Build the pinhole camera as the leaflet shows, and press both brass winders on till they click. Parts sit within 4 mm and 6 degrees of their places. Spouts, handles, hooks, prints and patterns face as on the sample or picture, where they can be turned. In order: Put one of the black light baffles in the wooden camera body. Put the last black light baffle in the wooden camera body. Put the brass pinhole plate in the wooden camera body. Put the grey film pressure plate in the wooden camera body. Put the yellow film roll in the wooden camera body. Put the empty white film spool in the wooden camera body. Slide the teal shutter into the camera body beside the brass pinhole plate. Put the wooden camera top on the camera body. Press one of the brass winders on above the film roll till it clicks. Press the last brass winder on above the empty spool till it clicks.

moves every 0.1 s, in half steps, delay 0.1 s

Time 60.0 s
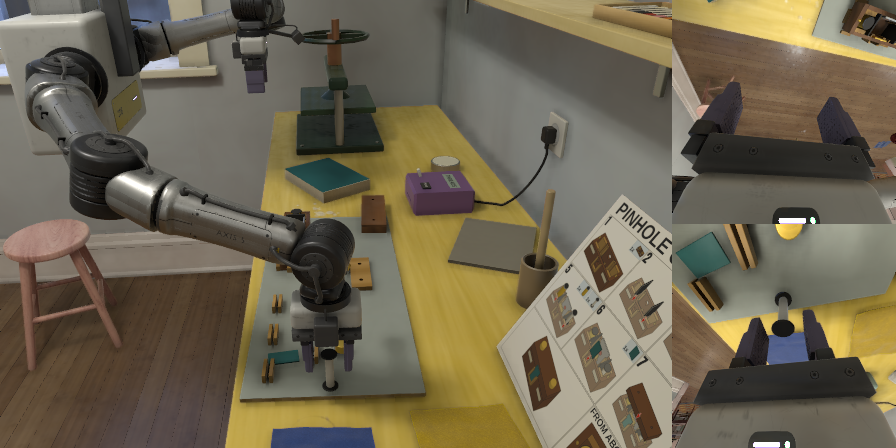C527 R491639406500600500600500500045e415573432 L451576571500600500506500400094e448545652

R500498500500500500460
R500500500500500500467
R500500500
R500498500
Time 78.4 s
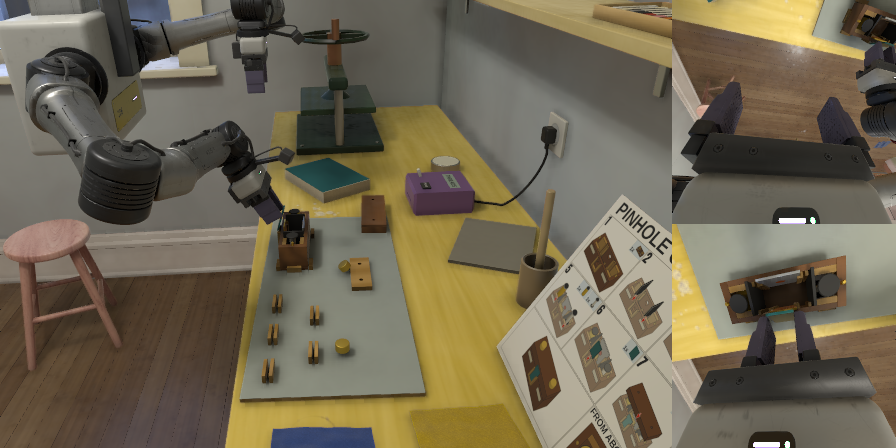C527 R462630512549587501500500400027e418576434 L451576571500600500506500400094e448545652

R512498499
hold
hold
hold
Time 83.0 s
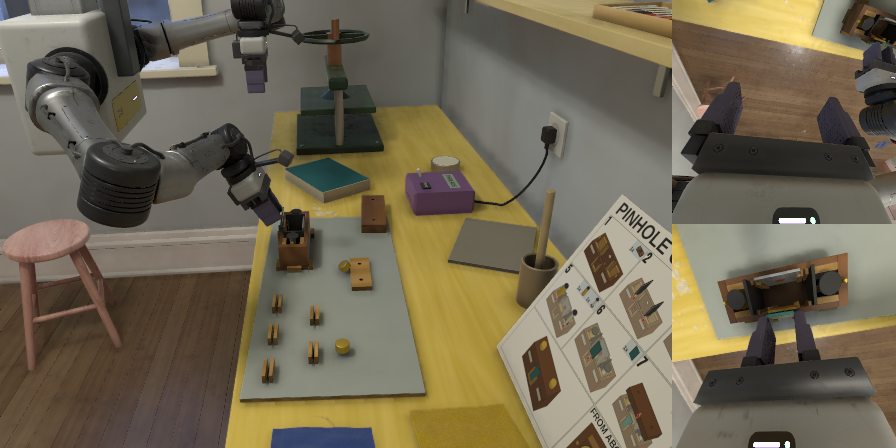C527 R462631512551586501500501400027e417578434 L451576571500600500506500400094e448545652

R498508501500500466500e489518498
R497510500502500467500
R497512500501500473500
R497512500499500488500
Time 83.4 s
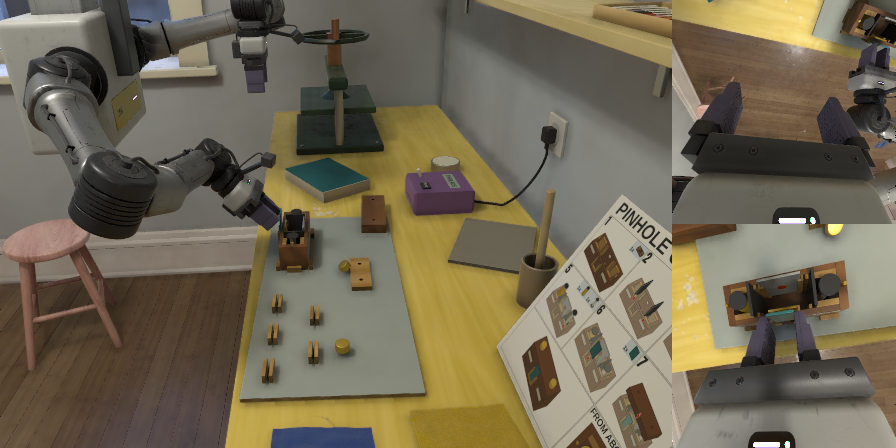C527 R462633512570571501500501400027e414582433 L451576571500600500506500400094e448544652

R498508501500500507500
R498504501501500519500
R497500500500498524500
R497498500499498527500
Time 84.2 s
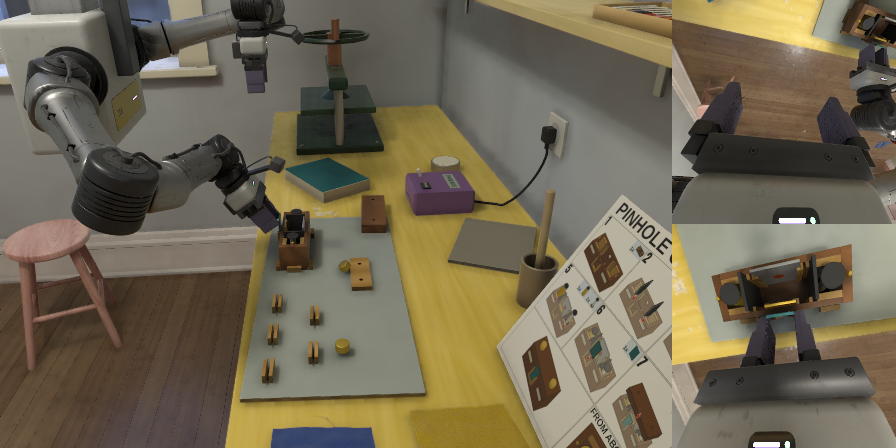C527 R461635512554584501501501400027e416579434 L451576571500600500506500400094e448544652

R497498500500500532500
R497498500500500532500e518480509
R497498500500500532500
R498496501499500530500
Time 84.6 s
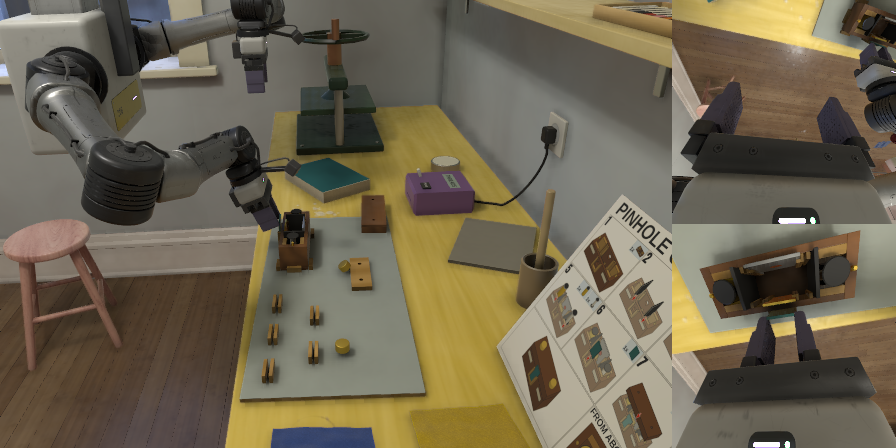C527 R460635512533594501501501400027e419576435 L451576571500600500506500400094e448545652

R497498502499500530500
R498498501499500527500
R497498500500500524500
R499498498500500522500
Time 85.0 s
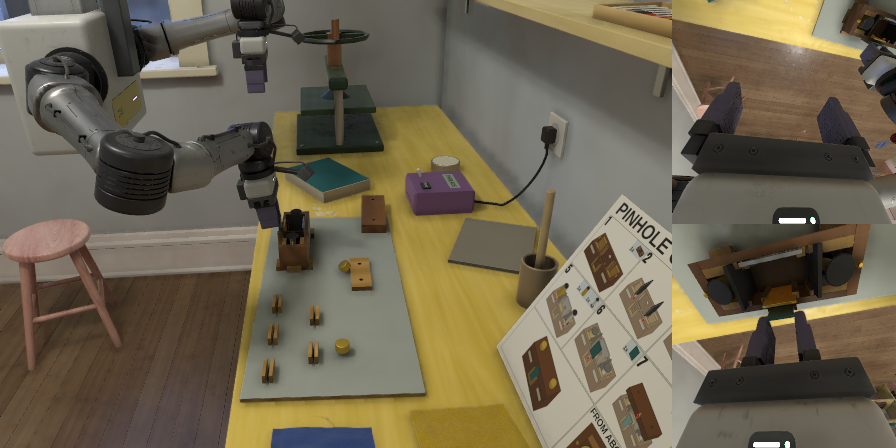C527 R460634512513599501500501400027e423574437 L451576571500600500506500400094e448545652

R500500500501500519505
R500506500499500513500
R500514500
R500516500500500500500
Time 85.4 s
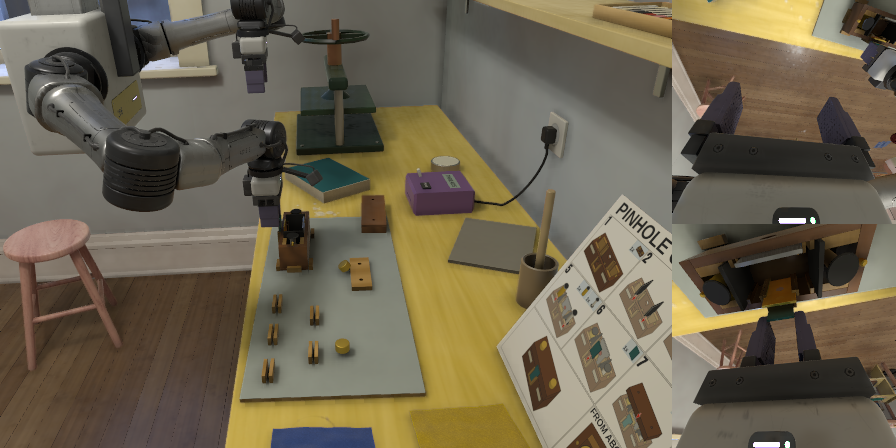C527 R460634512500600501500501400027e425574439 L451576571500600500505500400094e448545652

R500512500
hold
hold
hold
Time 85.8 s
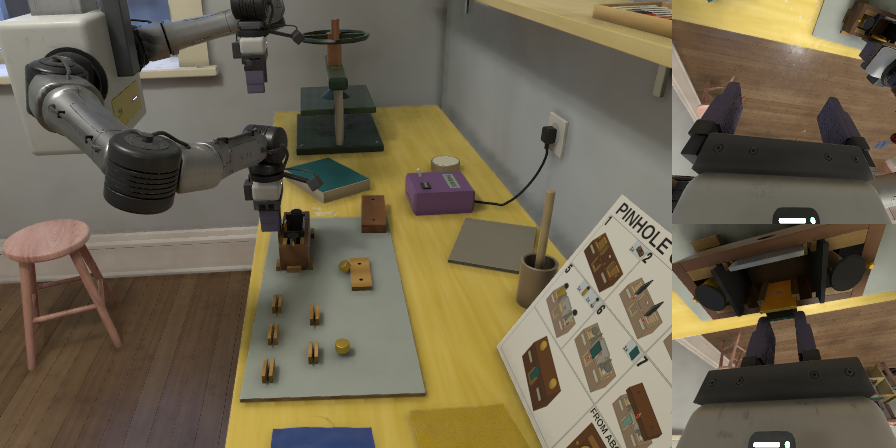C527 R460636512500600501500501400027e425575439 L451576571500600500505500400094e448545652

R500500500500500500540
R500500500500500500540
R500500500500500500540
R500500500500500500540
hold
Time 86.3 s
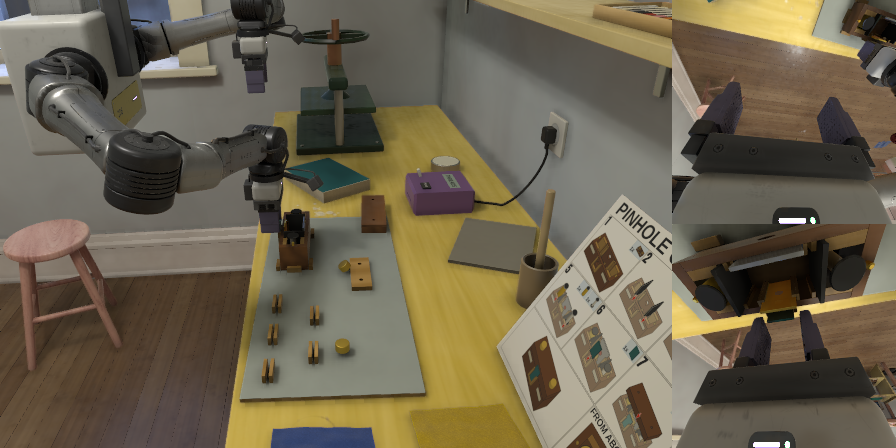C527 R460636512500600501500501400043e425575439 L451576571500600500506500400094e448545652

hold
hold
hold
R500492500
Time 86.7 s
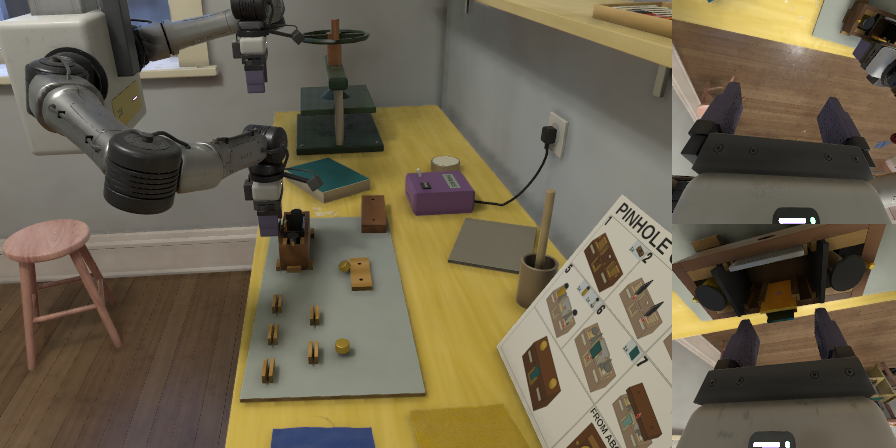C527 R460636512500600501500501400069e425575439 L451576571500600500506500400094e448545652

R500480500
R509472506500492500500
R526474513500480500500
R541480520500470500500
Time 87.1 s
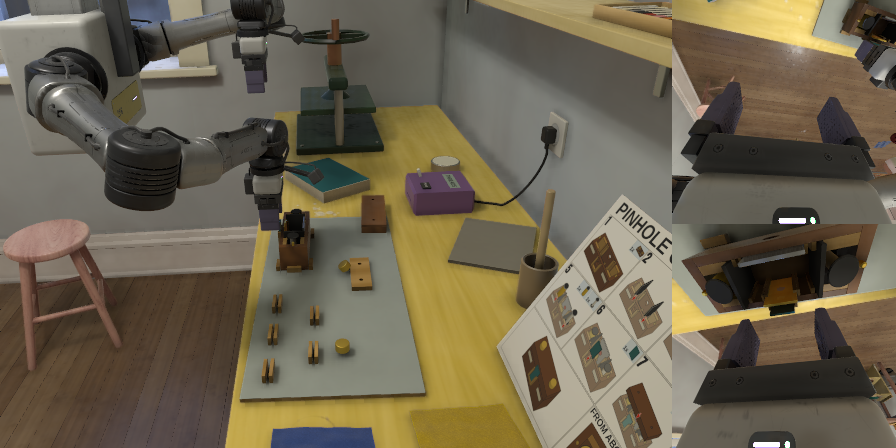C527 R461632512500600501504501400069e425574439 L451576571500600500506500400094e448545652

R549488525499464498500
R550492526499460498500e537492535
R550496526500460500500e535494536
R552498525500462500500e533492533
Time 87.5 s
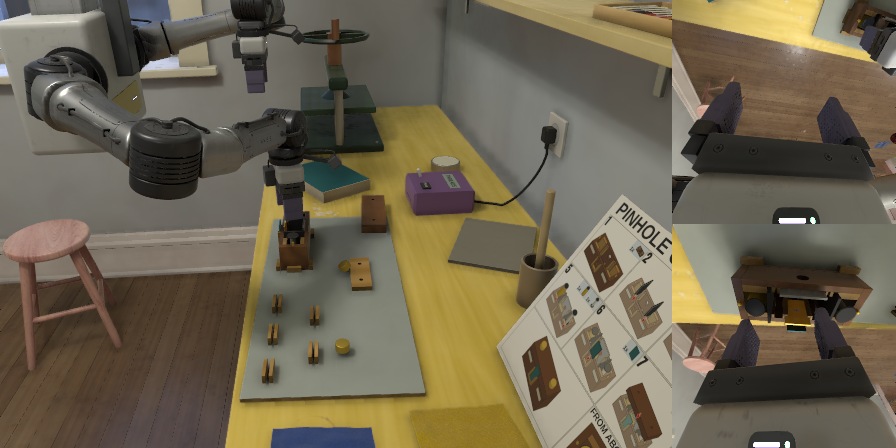C527 R471630517500600500530500405069e432572445 L451576571500600500506500400094e448544652

R553500527502462499500
R550500526500460500500
R550500526500460500500
R552500525499462498500
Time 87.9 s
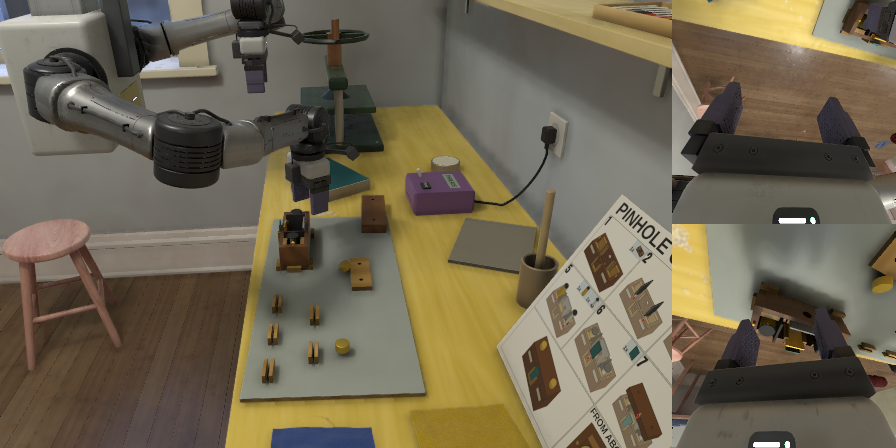C527 R482630523499600501556501417069e439571452 L451576571500600500505500400094e448545652

R552500525500462497500
R550500526500460500500
R550500526500460500500
R551500528499460498500
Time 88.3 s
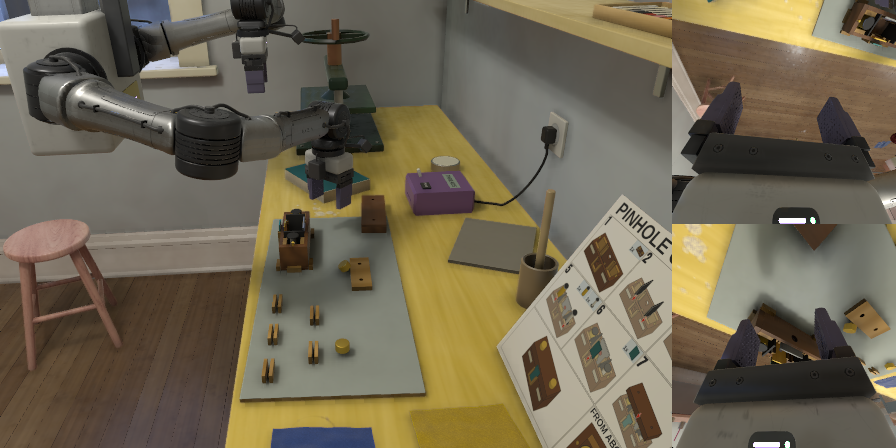C527 R492630528499600500577501436069e445572461 L451576571500600500506500400094e448545652

R553500527500462497500
R552500525502462499500
R552502525500460500500e522496548
R550508526500460500500e522498553
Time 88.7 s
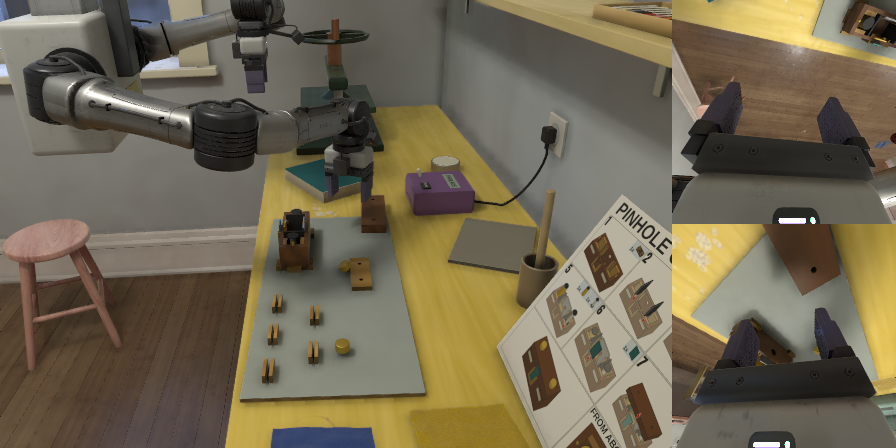C527 R503630533500600501592501460069e450572471 L451576571500600500506500400094e448545652

R550514526499460498500e522502556
R546530524499464498500
R541544520499468498500
R529550514502478499500
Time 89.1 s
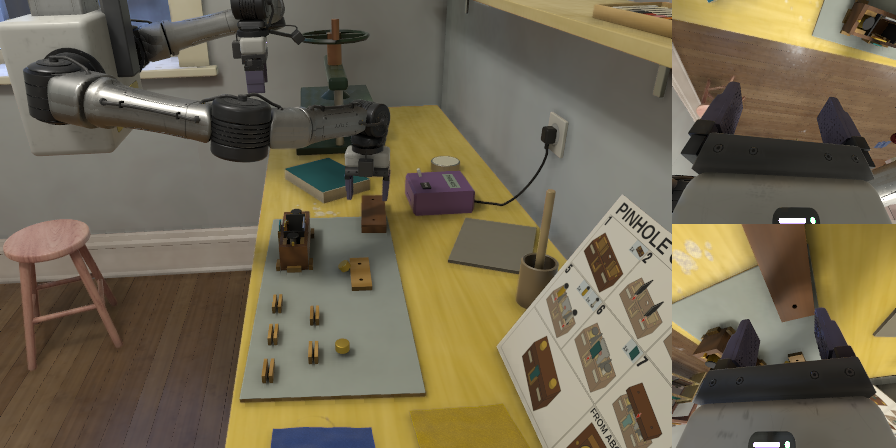C527 R513634539500600500599500487069e454573482 L451576571500600500506500400094e448545652

R515542507502488499500
R504528502
hold
hold
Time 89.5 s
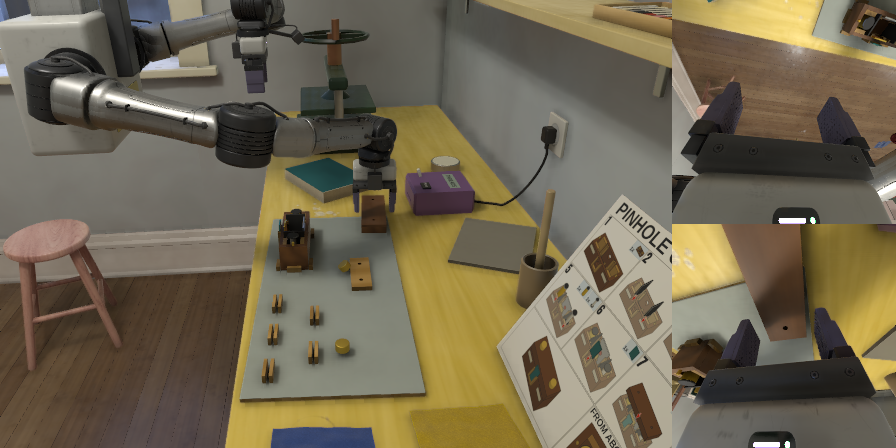C527 R516642540500600501600500495069e455578488 L451576571500600500505500400094e448545652

hold
R499508498
R498518497498500501500
R497528500
R498530501
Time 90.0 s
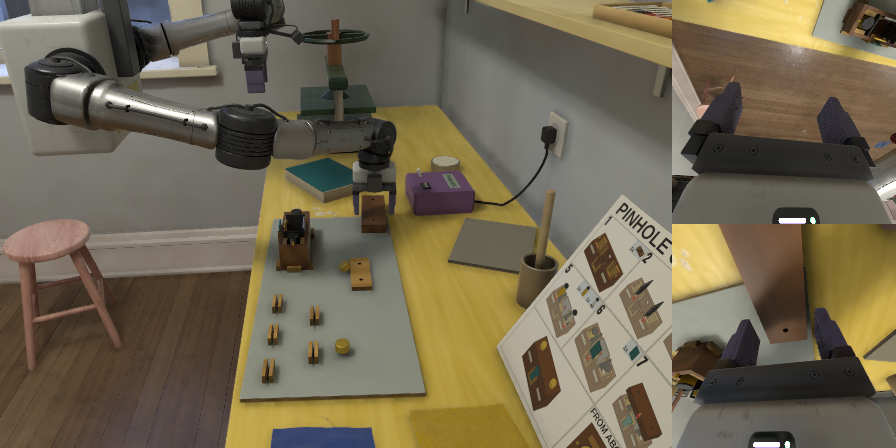C527 R516643540500600500600500495069e455579488 L451576571500600500506500400094e448545652

R500528500
R500520497
R500510500
hold
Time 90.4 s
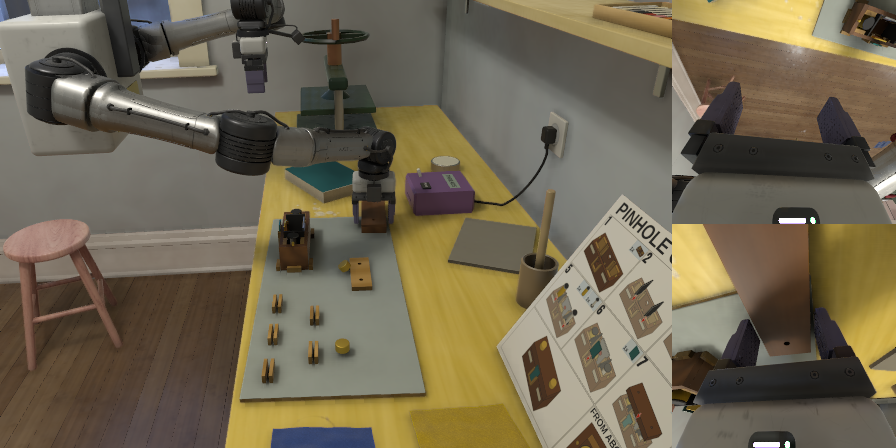C527 R516649540500600500600500495069e455582490 L451576571500600500506500400094e448545652

hold
hold
R502500499500500500460
R500500500500500500460
R500500500500500500460
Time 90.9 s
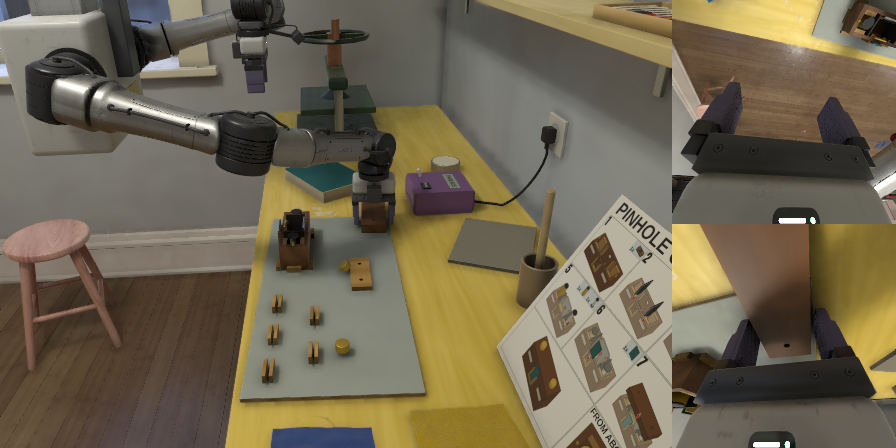C527 R516649540500600500600500495069e455582490 L451576571500600500506500400094e448545652

hold
R499500498500500500460
R500500500500500500490
R500496500500500500490
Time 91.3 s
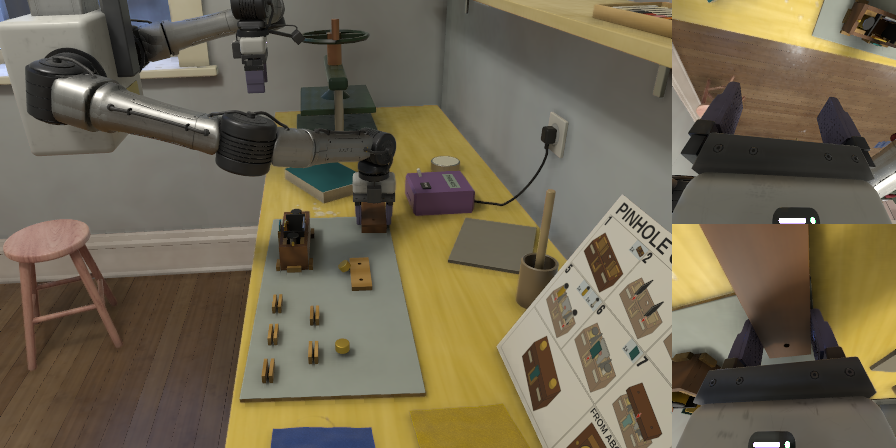C527 R516649540500600500600500495057e455582490 L451576571500600500506500400094e448545652

R500484500500500500490
R499466498
R495436493e499460474
R484414484e497448458
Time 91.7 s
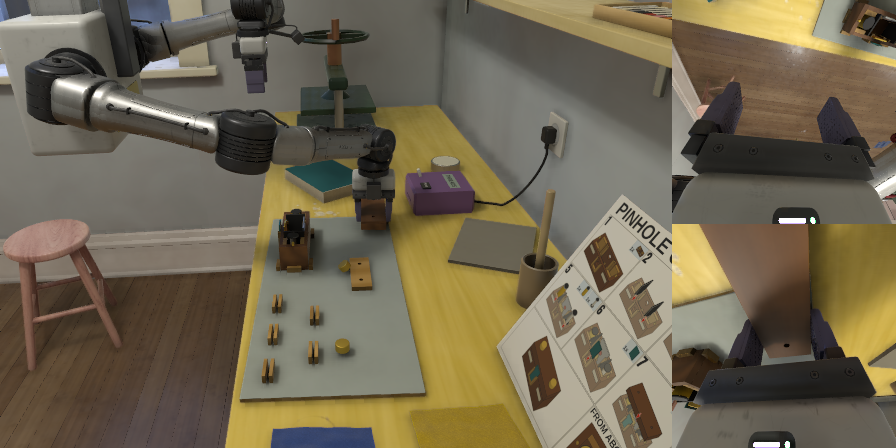C527 R516646540500600500600500495057e455581489 L451576571500600500506500400094e448545652

R463412467e485448430
R442432448500498500500e473464409
R424460433e460478397
R415484427501496502500e455486400
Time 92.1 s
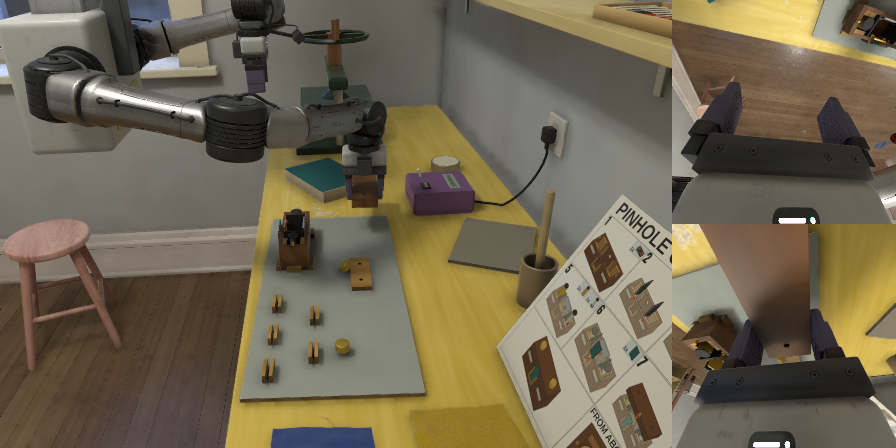C527 R509629534501600500600499496057e452571476 L451576572500600500506500400094e448544652

R413496427
R413500424500496503500
R413502424
R414504426500496503500
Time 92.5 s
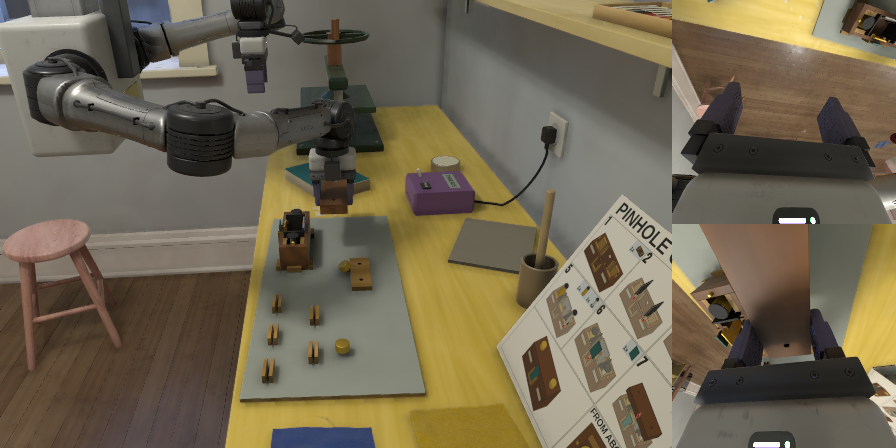C527 R491627519501600500600499498057e441569455 L451576571500600500505500400094e448545652

R422508433
R434510444500498500500
R458516464500498500500
R477516482e483496485
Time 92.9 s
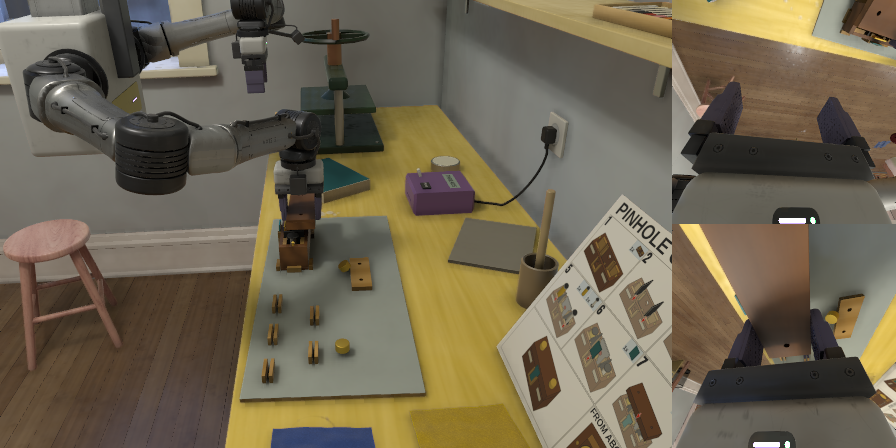C527 R475628505500600500600500500057e427569440 L451576571500600500505500400094e448545652

R494512495e495496496
R499504498
hold
hold
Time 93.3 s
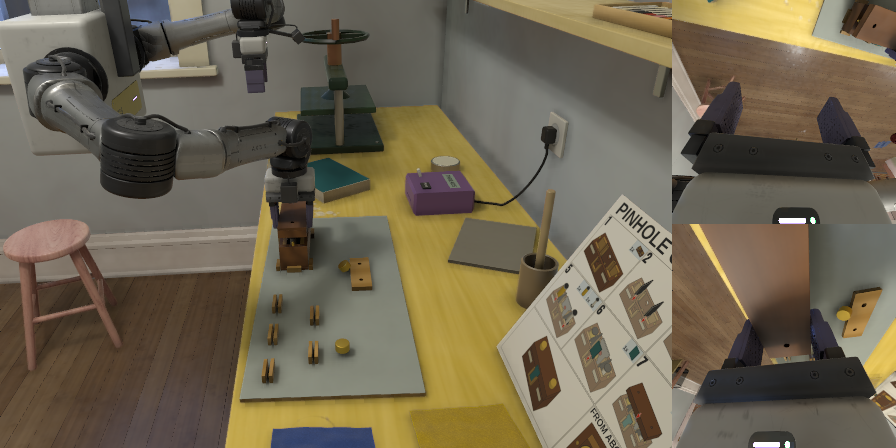C527 R472630502500600500600500501057e425569438 L451576571500600500506500400094e448544652

R500502500
R503504500501500502500
R502506499
R502506499
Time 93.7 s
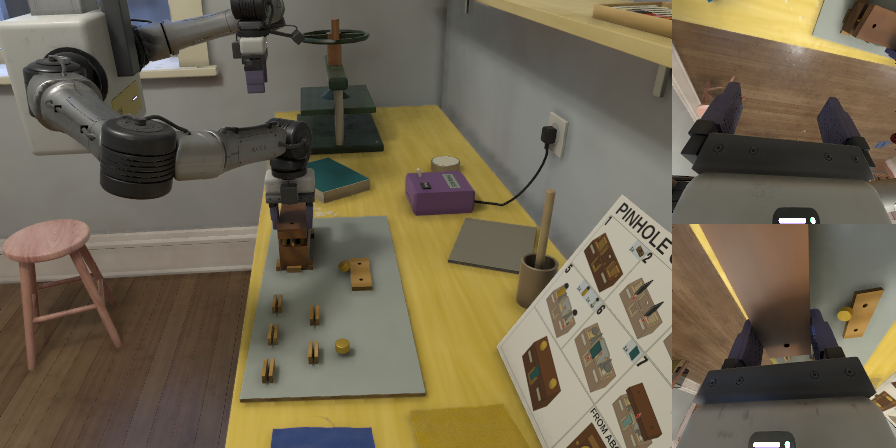C527 R472631502500600500600500501057e425569438 L451576571500600500506500400094e448545652

R500506500
R498506501
R498508501
R500508500
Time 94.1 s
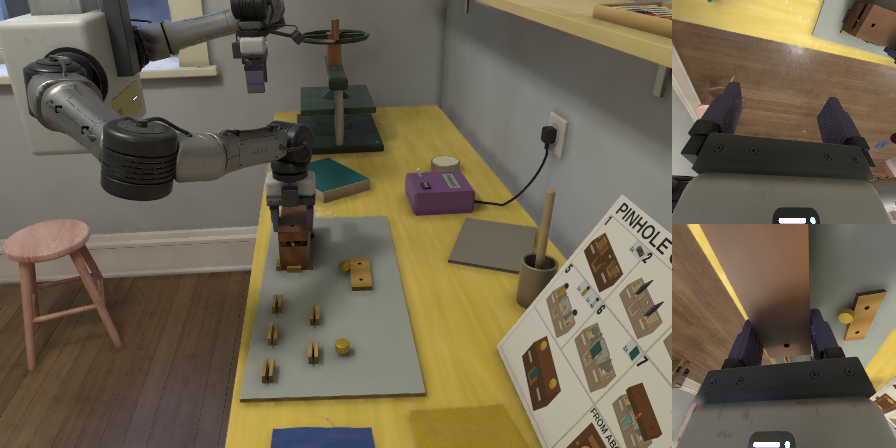C527 R472632502499600500600501501057e425570438 L451576571500600500506500400094e448545652

R500510500
R500512500
R500516500
R500518500
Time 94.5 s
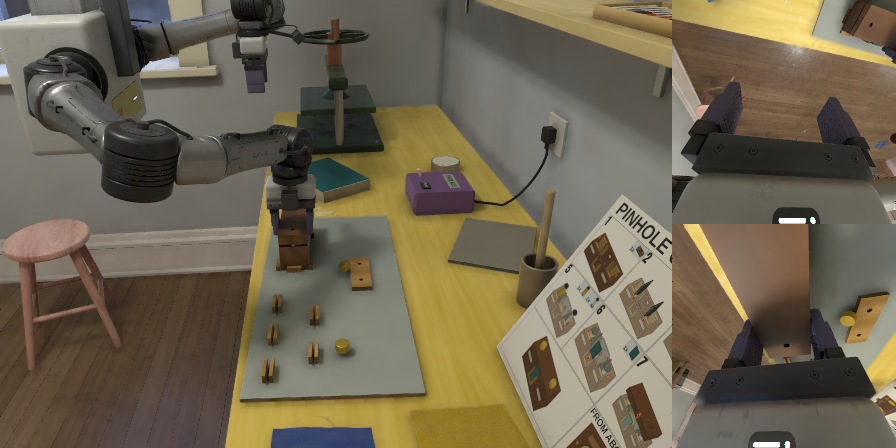C527 R472635502499600500600501501057e425570438 L451576571500600500506500400094e448545652

R500510500
R500504500
hold
hold
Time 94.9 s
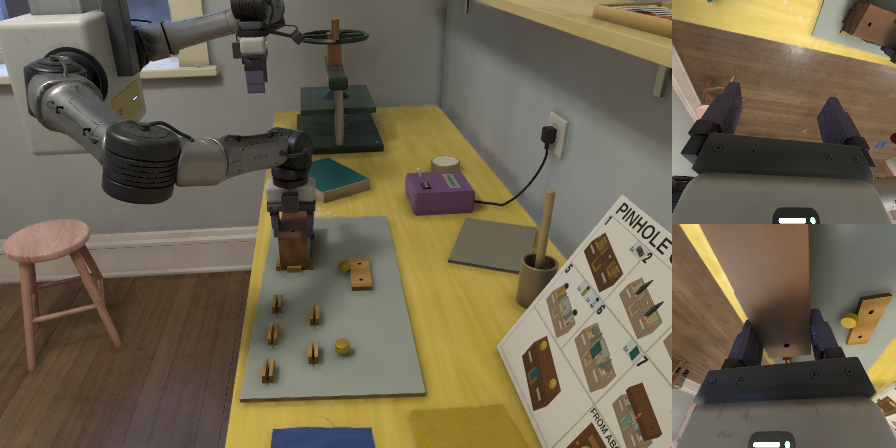C527 R472636502499600500600501501057e425571438 L451576571500600500506500400094e448545652

R500504500500500500511
hold
hold
hold
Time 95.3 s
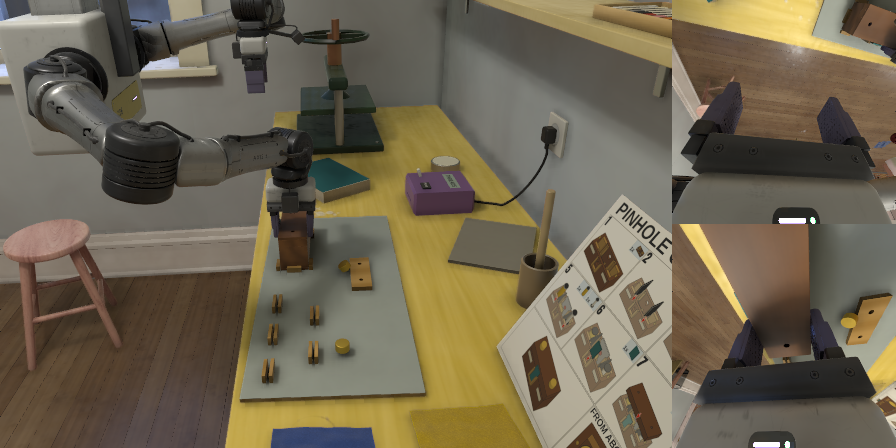C527 R472636502499600500600501501058e425571438 L451576571500600500506500400094e448545652

hold
hold
R500496500
R500484500
R502472499500502500500
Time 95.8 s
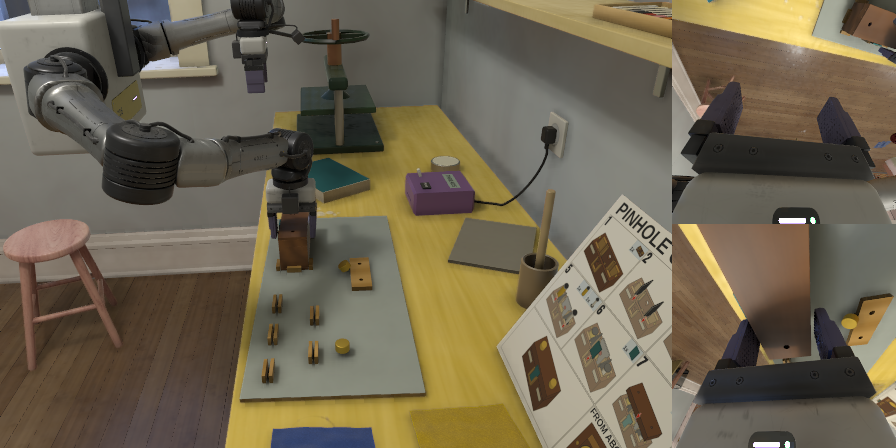C527 R472636502499600500600501501068e425571438 L451576571500600500506500400094e448545652

R508470494498516501500
R513478491498530501500
R518486490497536502500
R519492489497538502500
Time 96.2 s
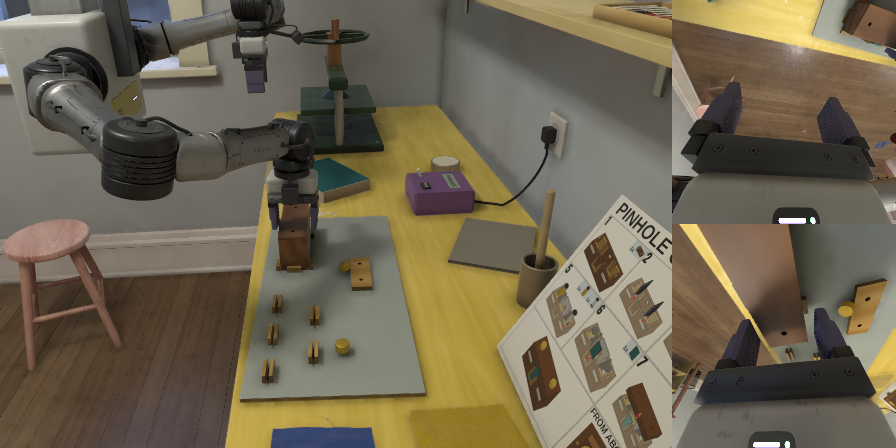C527 R474631501499600499599501490068e425569438 L451576571500600500506500400094e448545652

R521496488498538504500
R519498489498538504500
R519500489497538502500
R519500489497538502500e506496505
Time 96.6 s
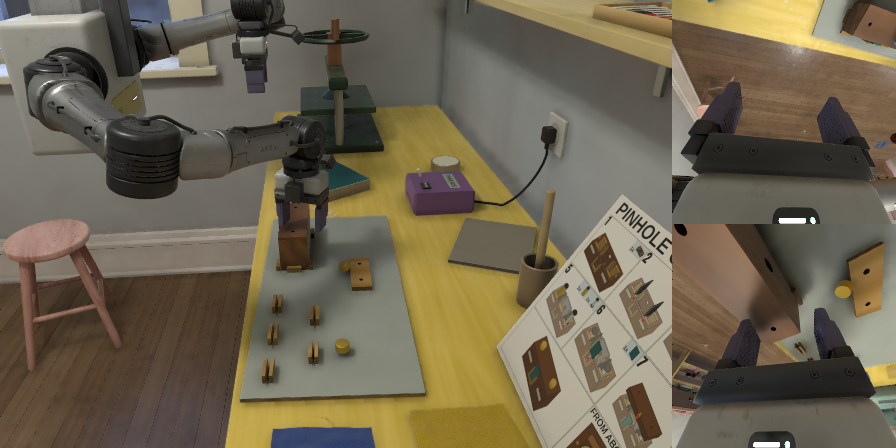C527 R478629499496600498593503463068e426569439 L451576571500600500506500400094e448545652

R518500487497538502500e506496505
R520500486497540502500e506498505
R519502489497540502500e506502505
R519500489497538502500e511496509
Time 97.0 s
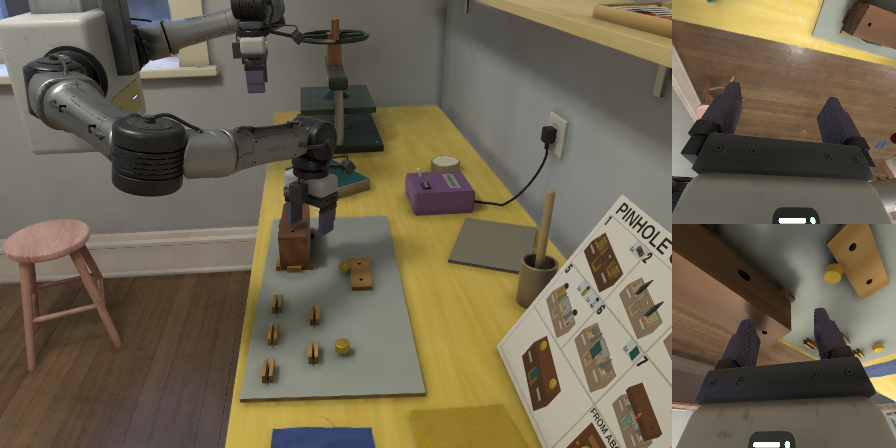C527 R482630496494600497579503438068e428569441 L451576571500600500506500400094e448544652

R519500489497538502500e507500507
R521498488497538502500e507500507
R519502489497538502500
R519504489497538502500
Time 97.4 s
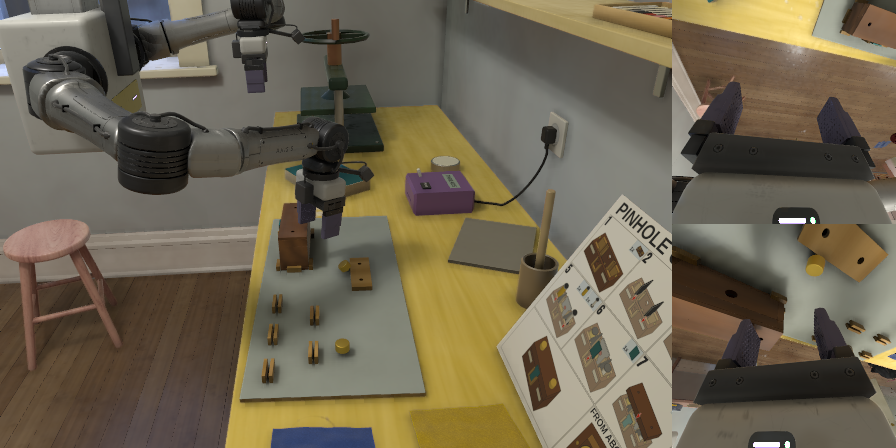C527 R486629494491600497558503419068e429569442 L451576571500600500506500400094e448544652

R519506489497538502500
R519508489497538502500
R519514489497538502500
R518522487497538502500
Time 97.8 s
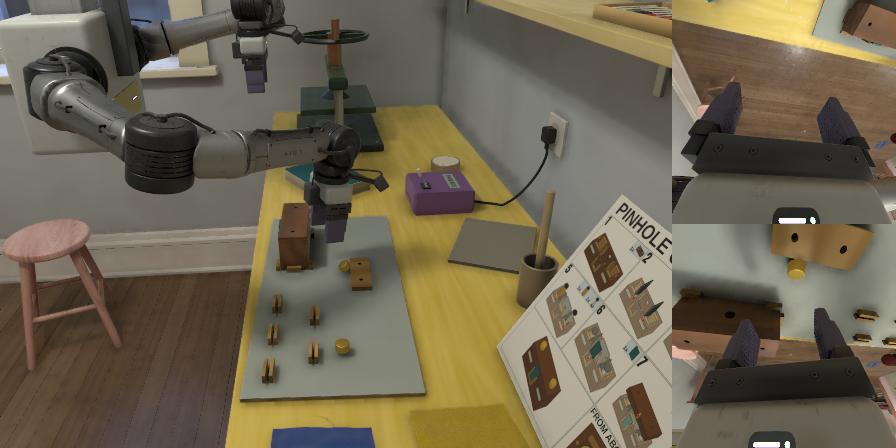C527 R490631492488599498534502406068e431570444 L451576571500600500506500400094e448544652

R516538489497534502500
R514548492498530501500
R509544496498518501500
R503532498500508500500
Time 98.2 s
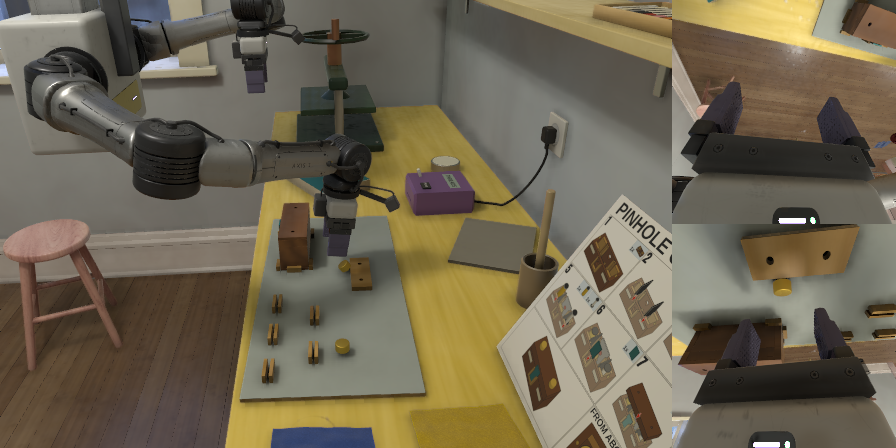C527 R493638489486599499509500400068e433573446 L451576571500600500506500400094e448544652

R502516499
hold
R500500500
hold
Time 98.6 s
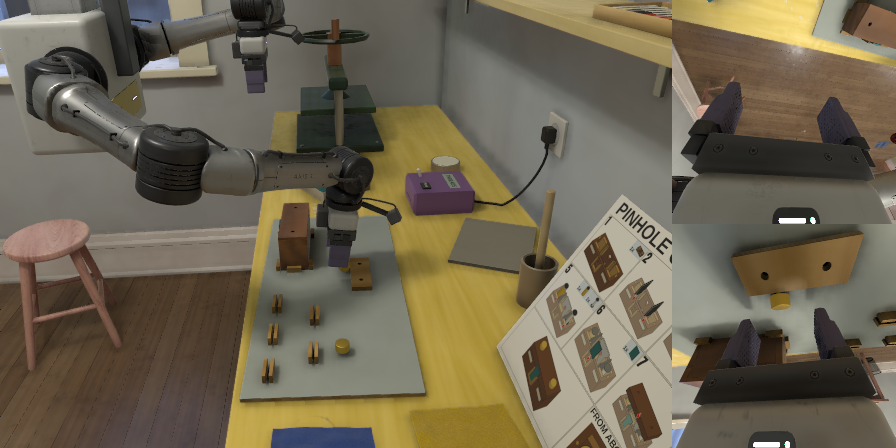C527 R494642489486599500505500400068e433576447 L451576571500600500505500400094e448544652

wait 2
R500514500498504501470e502500503
R500528500498506501500e505506507
R500534503500506500500e506512508
R498530501
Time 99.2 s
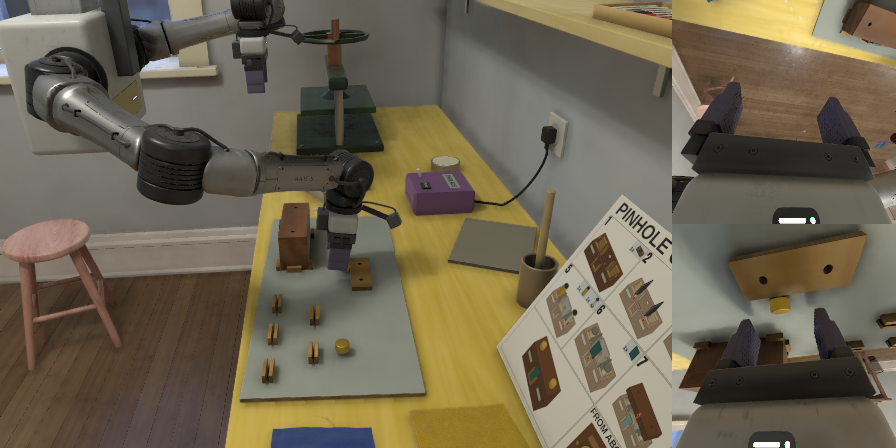C527 R494645489486599499503500400068e434576448 L451576571500600500506500400094e448545652

R500518500500502500500
R500506500500502500500
hold
hold
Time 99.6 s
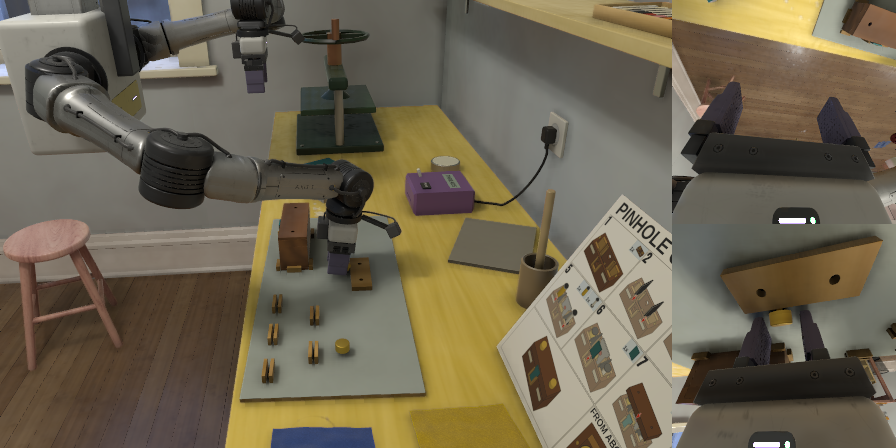C527 R494649489486599500501500400038e434578449 L451576571500600500506500400094e448544652

hold
hold
R500500500500500500462
hold
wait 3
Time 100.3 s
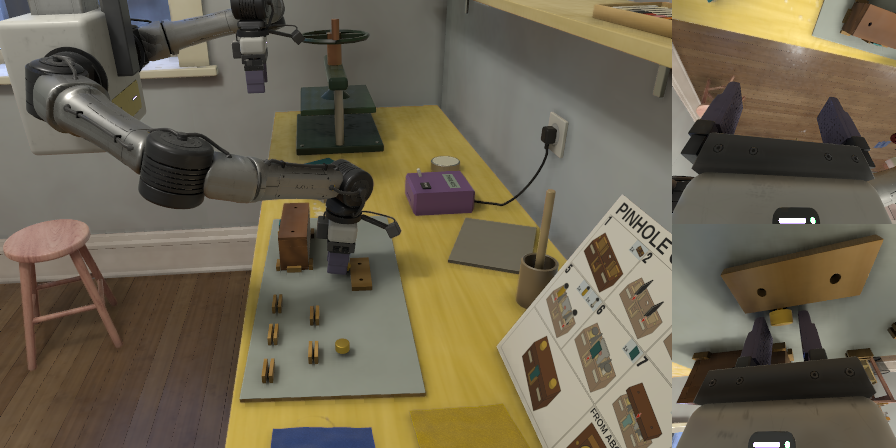C527 R494649489486599500501500400030e434578449 L451576571500600500506500400094e448545652

hold
hold
hold
R500492500
R500478500
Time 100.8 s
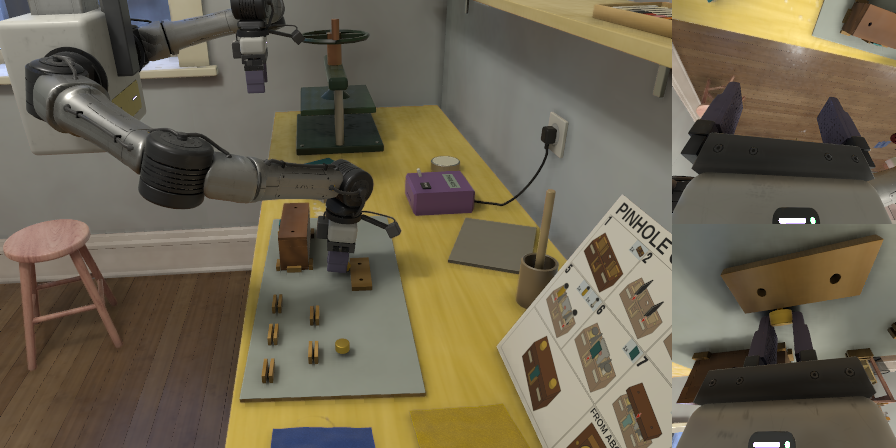C527 R494649489486599500501500400022e434578449 L451576571500600500506500400094e448545652

R498454501500502500500
R496426505502504503500
R490410517503510508500
R480414534506518515500
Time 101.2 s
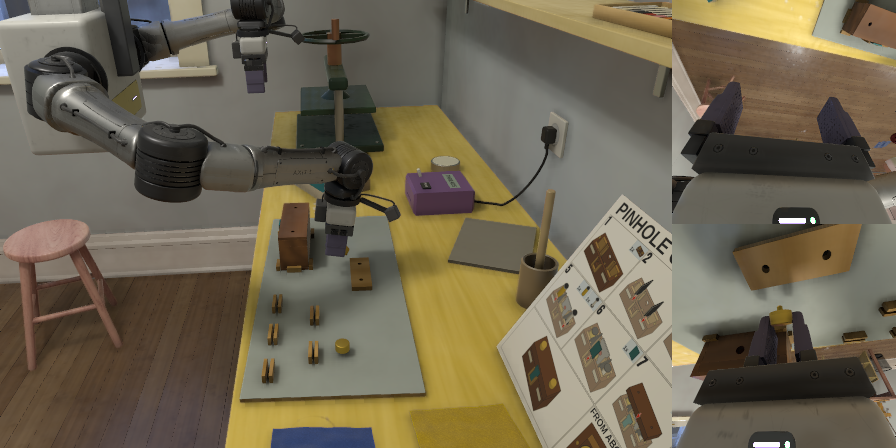C527 R493637490485599501499501400022e433574447 L451576571500600500506500400094e448545652

R470432545507524520500e508476504
R467456550509528523500e510482508
R468476549509530523500e508496509
R468488552509530523500
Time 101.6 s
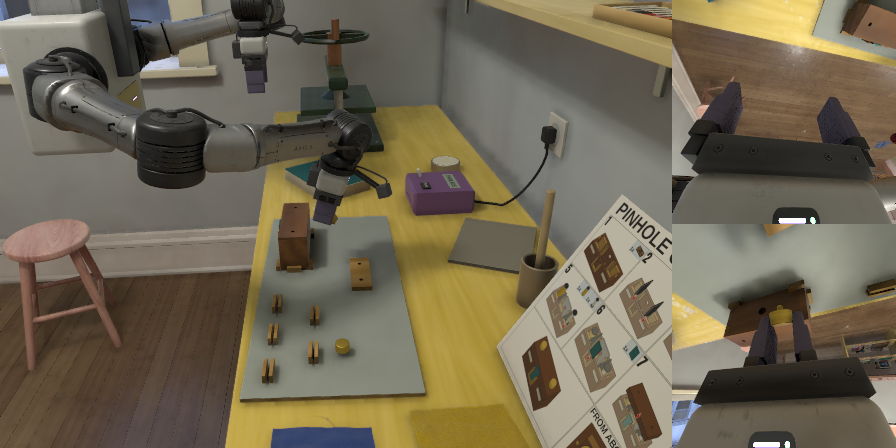C527 R487625499472595510480505402022e434569447 L451576571500600500506500400094e448545652

R468494552510528522500
R468498552510528522500
R468498549510528522500
R468498549509530523500
